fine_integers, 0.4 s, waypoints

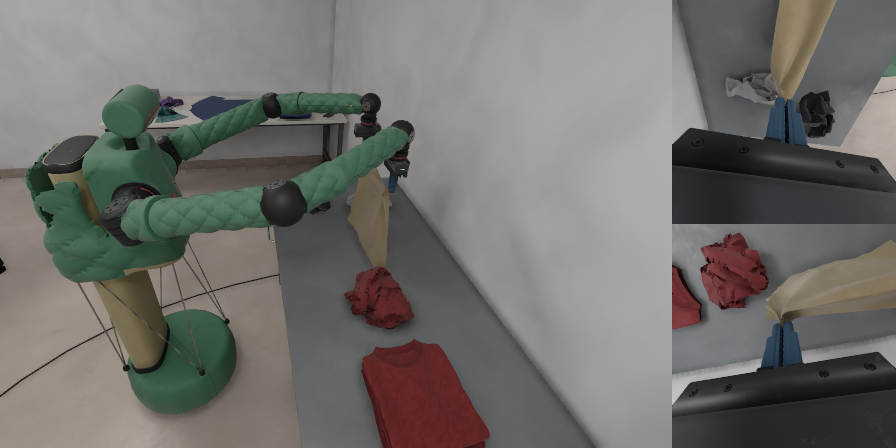R 951 -204 1208, 0 -1 -100, -1 100 -1, 2. L 955 154 1198, 1 1 -100, -100 7 -1, 2. Base. Camera 492 -1208 1814, 20 79 -58, 98 -21 5
95052,-20433,120809,-96,31388,-104,205,95483,15427,119797,-21420,22863,-5,180,0,0,0

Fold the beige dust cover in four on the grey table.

90880,-20489,114520,-95,31423,-67,0,91534,15383,113490,-21451,22890,-7,0,-5,5,-1
